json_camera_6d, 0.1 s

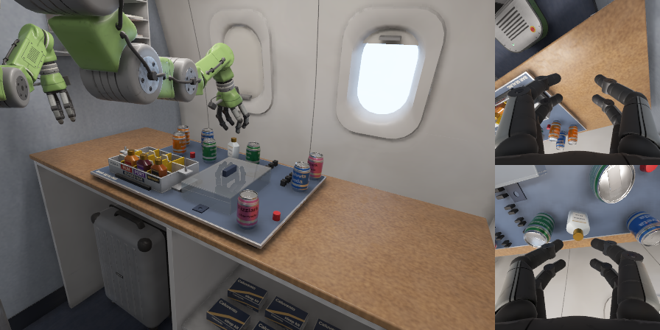R -48 -146 1074, 17 78 61, -77 -28 57, 41, tips 18 -29 147, 18 28 147, -18 28 147, -18 -28 146. L -642 -172 1021, 10 89 45, -46 -36 81, 51, tips 18 33 147, 18 -33 147, -18 -32 147, -18 33 147. Base. Camera 435, 5 -92 -38
{"right": {"position": [-0.048, -0.146, 1.074], "rotation": [-0.613, 0.564, -0.554, -0.772, -0.277, 0.572], "gripper": 0.041, "thumb": [0.018, -0.029, 0.147], "index": [0.018, 0.028, 0.147], "middle": [-0.018, 0.028, 0.147], "ring": [-0.018, -0.028, 0.146]}, "left": {"position": [-0.642, -0.172, 1.021], "rotation": [-0.884, 0.288, -0.369, -0.457, -0.361, 0.813], "gripper": 0.051, "thumb": [0.018, 0.033, 0.147], "index": [0.018, -0.033, 0.147], "middle": [-0.018, -0.032, 0.147], "ring": [-0.018, 0.033, 0.147]}, "base": [0.000, 0.000, 0.000]}

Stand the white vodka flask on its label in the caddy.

{"right": {"position": [-0.047, -0.139, 1.079], "rotation": [-0.613, 0.564, -0.554, -0.772, -0.277, 0.572], "gripper": 0.035, "thumb": [0.018, -0.024, 0.147], "index": [0.018, 0.023, 0.147], "middle": [-0.018, 0.023, 0.147], "ring": [-0.018, -0.023, 0.146]}, "left": {"position": [-0.642, -0.172, 1.021], "rotation": [-0.884, 0.288, -0.369, -0.457, -0.361, 0.813], "gripper": 0.051, "thumb": [0.018, 0.033, 0.147], "index": [0.018, -0.033, 0.147], "middle": [-0.018, -0.033, 0.147], "ring": [-0.018, 0.033, 0.147]}, "base": [0.000, 0.000, 0.000]}
